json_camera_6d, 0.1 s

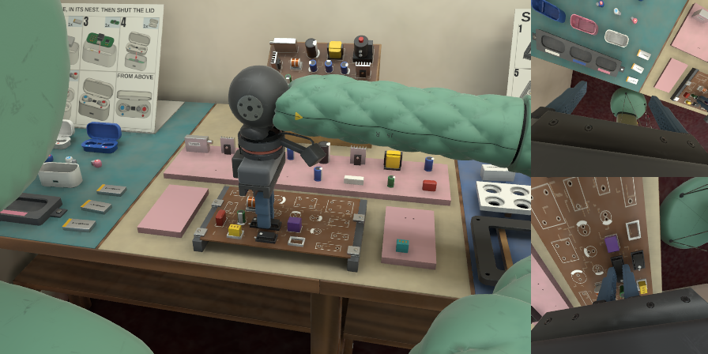R 0 64 836, 4 85 52, -24 51 -82, 13. L -403 -166 824, 4 86 51, 99 2 -12, 110. Camera 1350, -4 -86 -52
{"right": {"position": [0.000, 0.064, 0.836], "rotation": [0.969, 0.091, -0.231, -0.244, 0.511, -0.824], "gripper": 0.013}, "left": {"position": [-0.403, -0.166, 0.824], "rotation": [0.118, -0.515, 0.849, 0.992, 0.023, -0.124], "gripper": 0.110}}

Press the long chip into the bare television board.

{"right": {"position": [0.000, 0.061, 0.834], "rotation": [0.970, 0.088, -0.228, -0.240, 0.511, -0.825], "gripper": 0.000}, "left": {"position": [-0.403, -0.166, 0.824], "rotation": [0.119, -0.514, 0.849, 0.992, 0.023, -0.125], "gripper": 0.110}}
